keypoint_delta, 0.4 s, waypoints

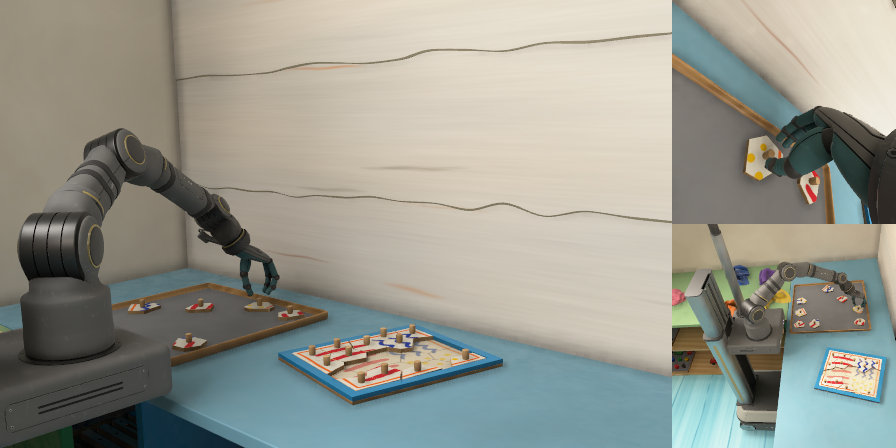R -188 418 1700, 0 100 0, 85 0 53, 26, tips 13 20 104, 18 58 105, 3 59 105. Base. Camera 1228, -1 16 99, 100 3 0

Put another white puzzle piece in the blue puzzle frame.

R499519501505500502497500497t500500500i500500500m500500500 B500500500
